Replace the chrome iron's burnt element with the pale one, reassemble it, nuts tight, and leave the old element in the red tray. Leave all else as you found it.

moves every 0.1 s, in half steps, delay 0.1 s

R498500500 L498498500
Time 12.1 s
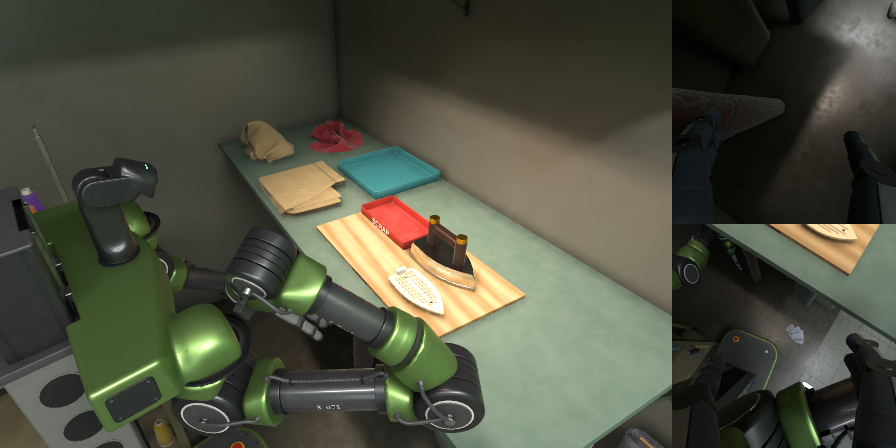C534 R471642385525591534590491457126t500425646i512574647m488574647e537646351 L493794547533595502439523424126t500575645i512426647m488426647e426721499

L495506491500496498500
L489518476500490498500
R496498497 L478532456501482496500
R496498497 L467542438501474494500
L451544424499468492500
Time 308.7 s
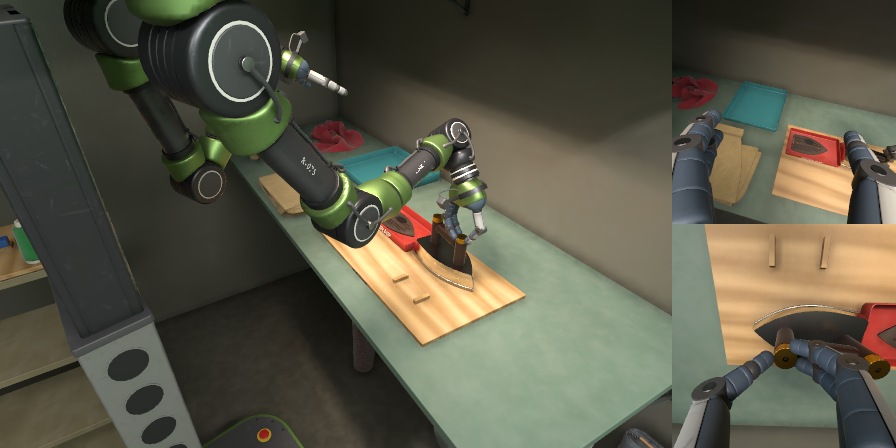C534 R571653461500600499441501581020t500480645i512515646m488519647e501605412 L490580533565558550561499421126t500575645i512426647m488426647e412619479

R498500500500390502500
R498498498500378500500
R498498498500374498500
R500498498500374498500t500502501i500498501m500495500
R500498500500374498500t500499501m500494500
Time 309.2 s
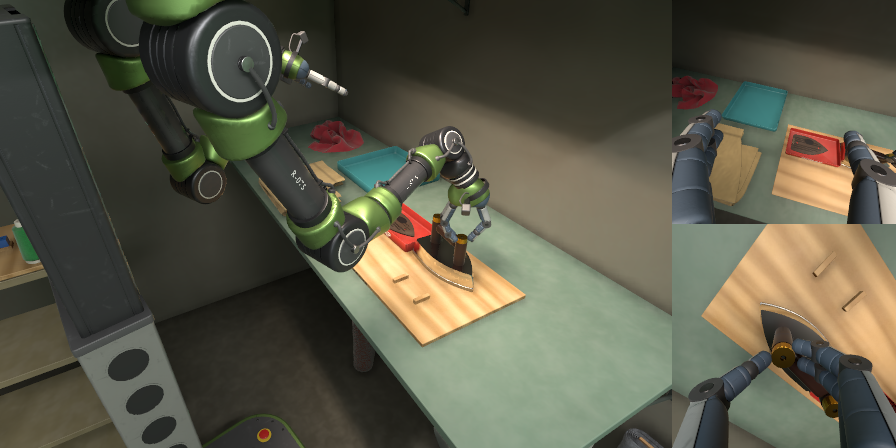C534 R570653461499600500401499513024t500478645i512517646m488521647e494611404 L490580533565558550561499421126t500575645i512426647m488426647e412619479

R500498500500380498500
R500498500503414496500t500502499m500499499
Rt500510496i500494497m500495497
Rt500516494i500489496m500490496
Rt500513495i500490496m500491497
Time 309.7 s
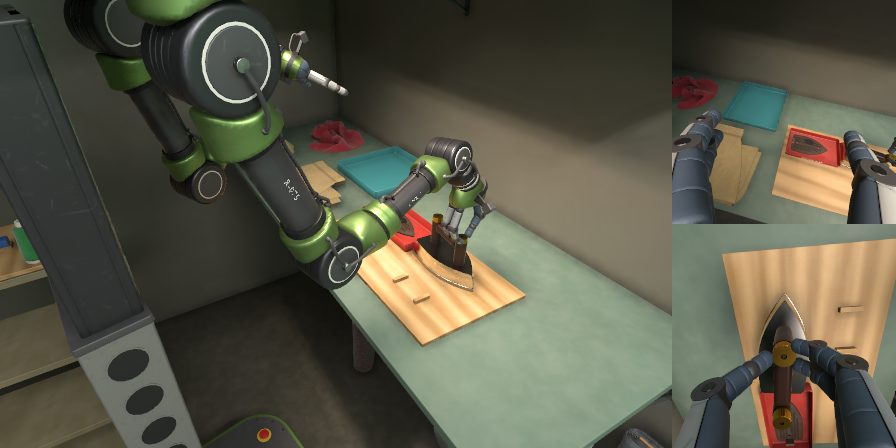C534 R571653461500600500413500451018t500481644i512515646m488515646e491615397 L490580533565558550561499421126t500575645i512426647m488426647e412619479

Rt500511497
hold
Ri500490496
Rt500511496
hold
R496498497
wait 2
R499498496500536502500
R501500496500572502500
R501500496500600500500t500512495
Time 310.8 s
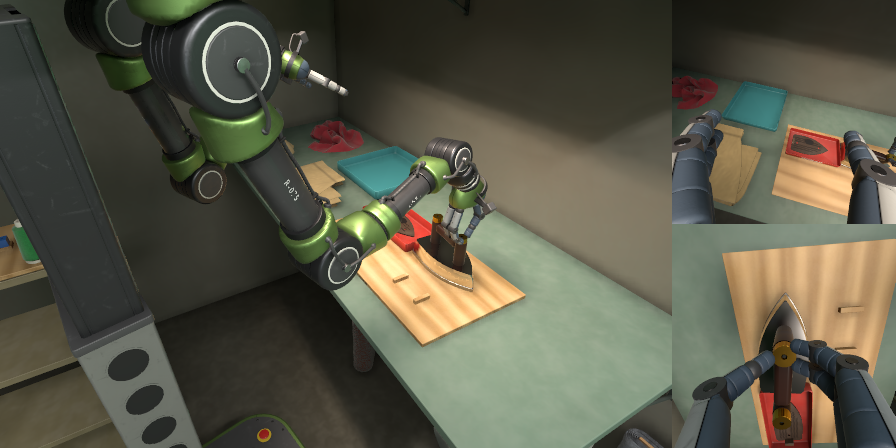C534 R571653461500600500411500454016t500482644i512515646m488514646e491615397 L490580533565558550561499421126t500575645i512426647m488426647e412619479

R501498496500604498500t500514495i500489496m500491497
R500498498500576498500t500515494i500489496m500488495
R500498500500542498500t500516493m500485494
Rt500515494
Rt500515494m500482493
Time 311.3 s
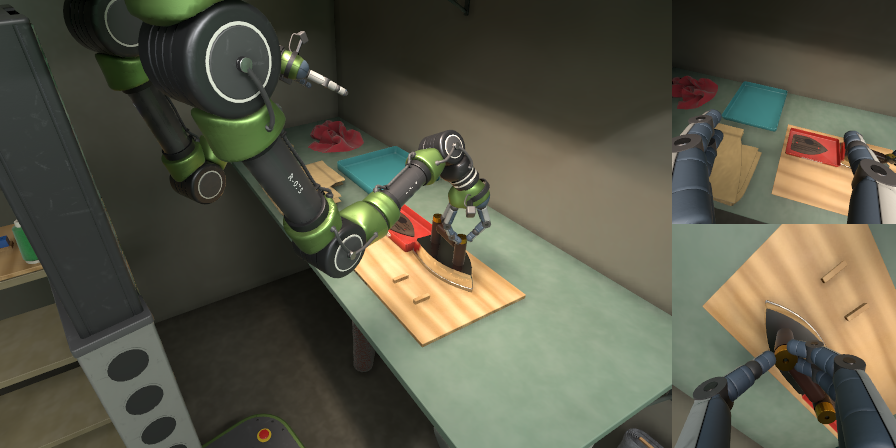C534 R571654460500600500401500512014t500483644i512511645m488518646e493613402 L490580533565558550561499421126t500575645i512426647m488426647e412619479

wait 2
Rt500508497i500496499m500490497
Rt500501500i500500501m500500501
R500498502500500500500t500498500i500501500m500501500
R500498502t500497500i500502500m500502500
Rt500497500i500504499m500503499
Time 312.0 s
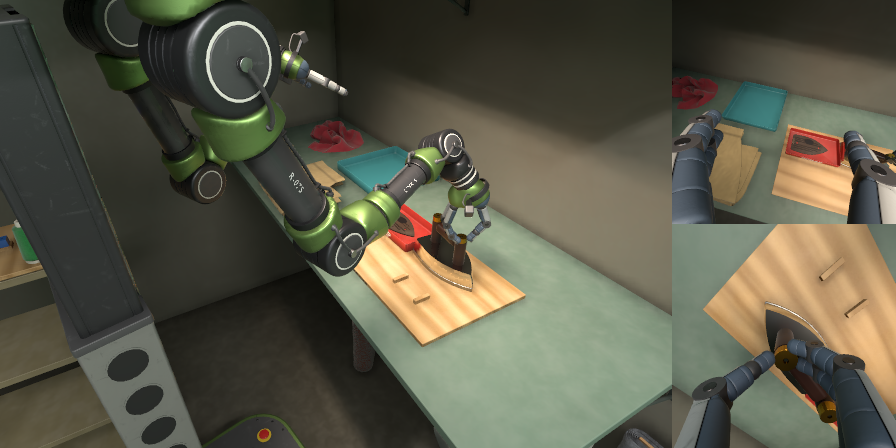C534 R571653460500600500401500514018t500481644i512512646m488519647e493612402 L490580533565558550561499421126t500575645i512426647m488426647e412619479

Rt500493501i500511500m500506500
Ri500513500
Ri500512501
Ri500505501
hold
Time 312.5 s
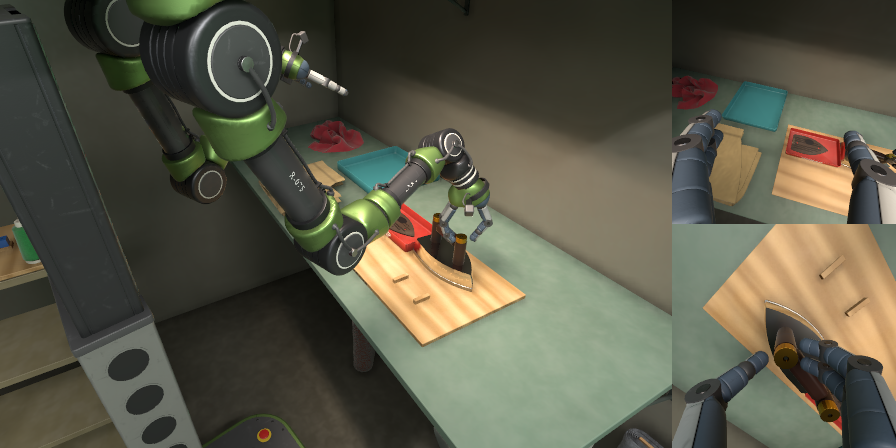C534 R571653461500600500401500514034t500474645i512526646m488525647e494612403 L490580533565558550561499421126t500575645i512426647m488426647e412619479

Rt500499500
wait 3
R498474498500502498500t500495500i500504500m500505500
R497450495503504494500t500487500i500512500m500513500
R493432493510512487500t500479500i500520500m500521500
R488428488517520480500t500475500i500525500m500526500
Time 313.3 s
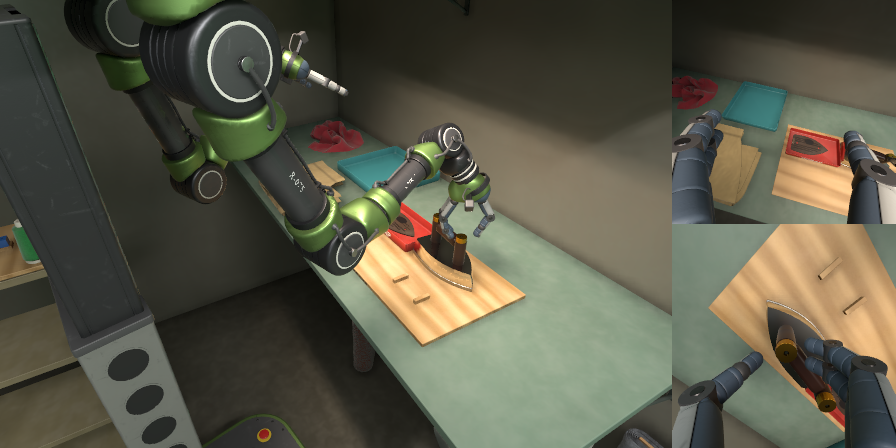C534 R571649461502600501401502516050t500466645i512533647m488533647e493612403 L490580533565558550561499421126t500575645i512426647m488426647e412619479

R484426484524526475500t500473500i500528500m500528500
R483422481526530474500t500473500i500523500m500528499
R481420479528530474500t500480500i500520499m500520499
R479416477530530476500i500513499
R479414477532528476500t500496500m500504500
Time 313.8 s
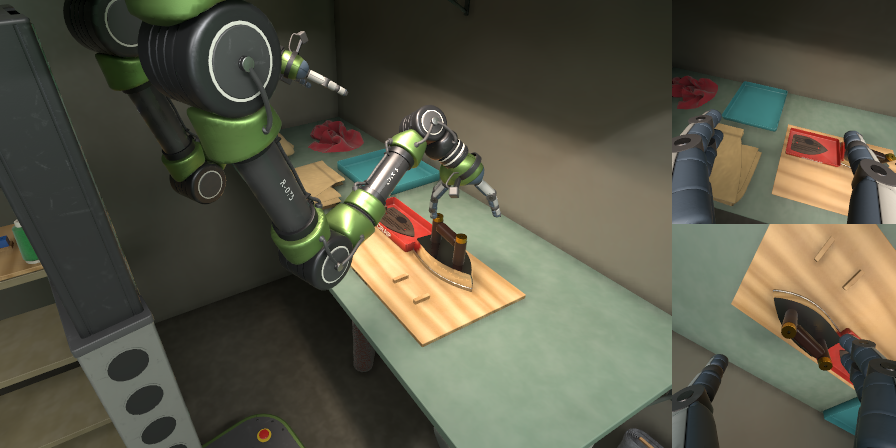C534 R568632458521596516408514536126t500427646i512569647m488572647e487616397 L490580533565558550561499421126t500575645i512426647m488426647e412619479

R479412475532528478500
R479412475532528478500
R477410474533526479500
R477410474535526481500
R478406472537524481500
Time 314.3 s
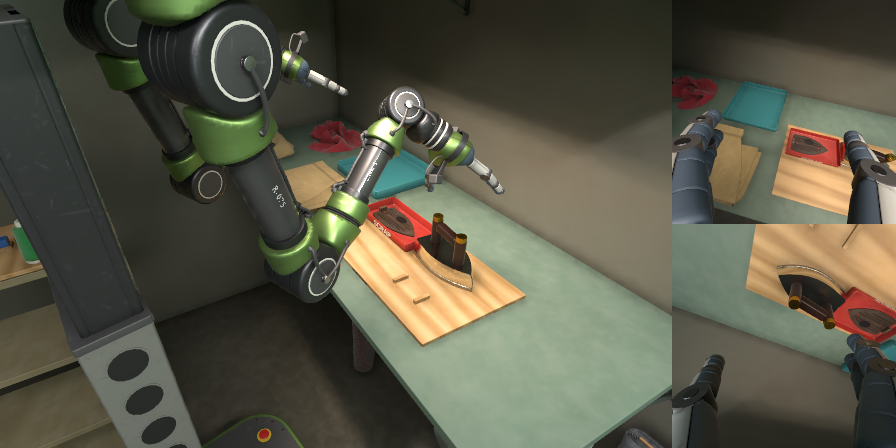C534 R565614453541585532420517557126t500425646i512574646m488574647e481618392 L490580533565558550561499421126t500575645i512426647m488426647e412619479

R476404472537524481500
R476404472537524481500
R476400472539522484500
R476400472539520485500
R479412475534516487500
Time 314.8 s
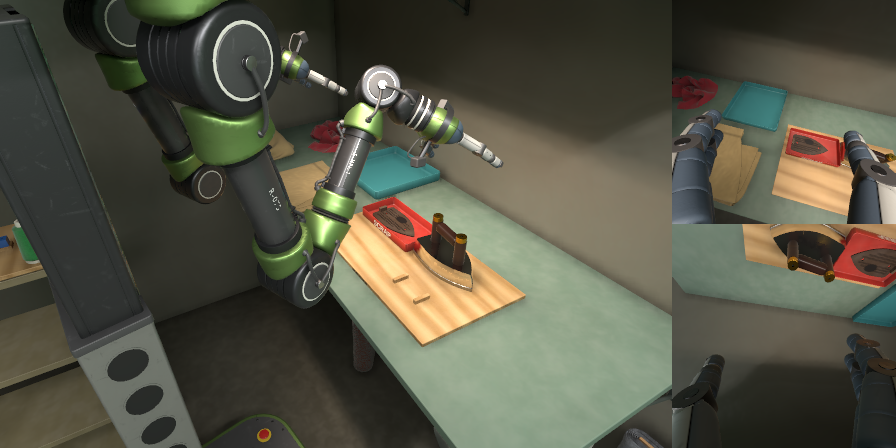C534 R560593448558568545433508574126t500425646i512574646m488574647e479619390 L490580533565558550561499421126t500575645i512426647m488426647e412619479

R483430481526512490500
R490456488515508494500
hold
hold
R498498498502500500500
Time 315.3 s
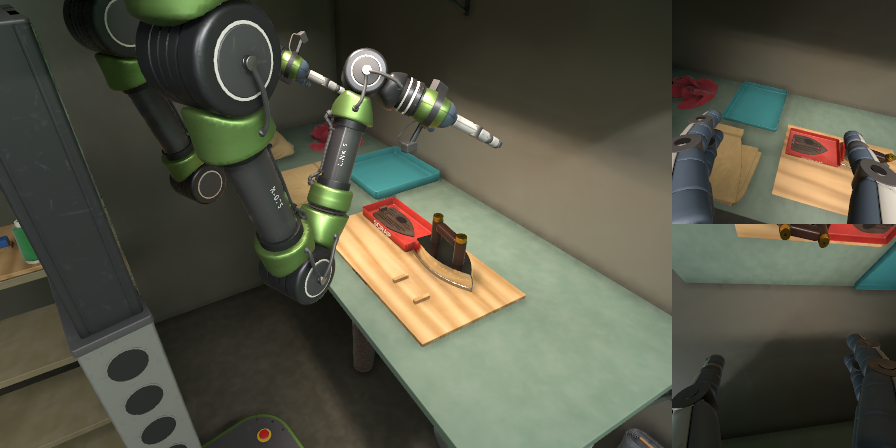C534 R558581446565558550439501579126t500425646i512574646m488574647e479619392 L490580533565558550561499421126t500575645i512426647m488426647e412619479

hold
hold
hold
R498498498
hold
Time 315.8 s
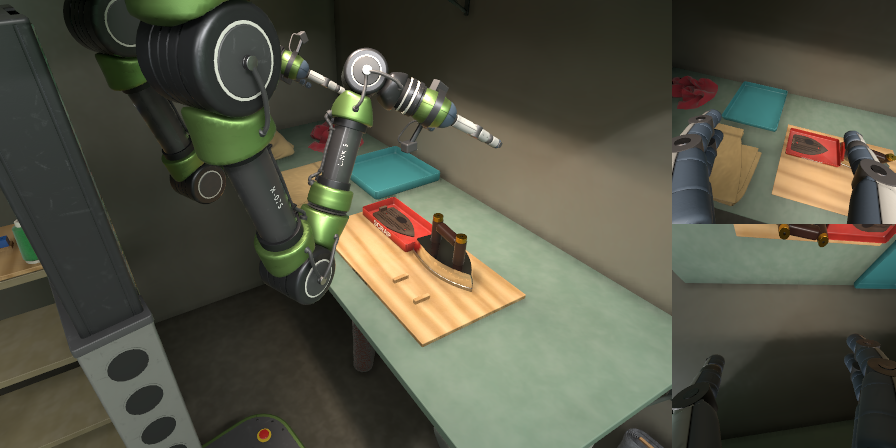C534 R558581446565557550439500579126t500425646i512574646m488574647e479619392 L490580533565558550561499421126t500575645i512426647m488426647e412619479

hold
hold
hold
hold
hold
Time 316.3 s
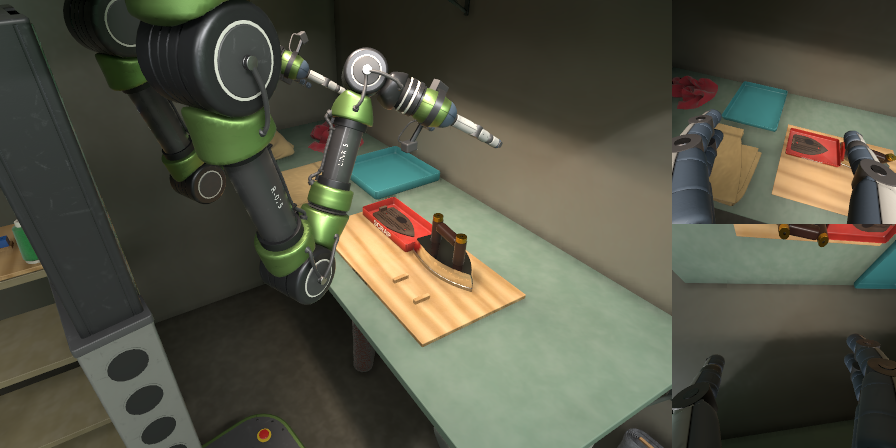C534 R558581446565557550439500579126t500425646i512574646m488574647e479619392 L490580533565558550561499421126t500575645i512426647m488426647e412619479

done
